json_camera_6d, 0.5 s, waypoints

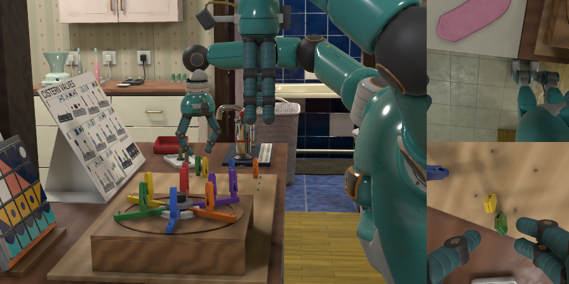R -38 17 1782, 2 98 20, -95 9 -31, 33, tips 0 -25 145, 12 26 146, -12 23 147. L 62 -52 935, 2 98 21, 5 -21 98, 126, tips 0 75 145, 12 -74 147, -12 -74 147. Base. Camera 466, -2 -98 -20
{"right": {"position": [-0.038, 0.017, 1.782], "rotation": [0.319, 0.185, -0.930, -0.947, 0.087, -0.308], "gripper": 0.033, "thumb": [0.000, -0.025, 0.145], "index": [0.012, 0.026, 0.146], "middle": [-0.012, 0.023, 0.147]}, "left": {"position": [0.062, -0.052, 0.935], "rotation": [-0.998, 0.004, 0.055, 0.053, -0.207, 0.977], "gripper": 0.126, "thumb": [0.000, 0.075, 0.145], "index": [0.012, -0.074, 0.147], "middle": [-0.012, -0.074, 0.147]}, "base": [0.000, 0.000, 0.000]}

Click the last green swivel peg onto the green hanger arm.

{"right": {"position": [-0.037, 0.039, 1.787], "rotation": [0.283, 0.188, -0.941, -0.959, 0.081, -0.272], "gripper": 0.017, "thumb": [0.000, -0.016, 0.145], "index": [0.012, 0.018, 0.146], "middle": [-0.012, 0.015, 0.146]}, "left": {"position": [0.062, -0.052, 0.935], "rotation": [-0.998, 0.004, 0.056, 0.053, -0.207, 0.977], "gripper": 0.126, "thumb": [0.000, 0.075, 0.145], "index": [0.012, -0.074, 0.147], "middle": [-0.012, -0.074, 0.147]}, "base": [0.000, 0.000, 0.000]}
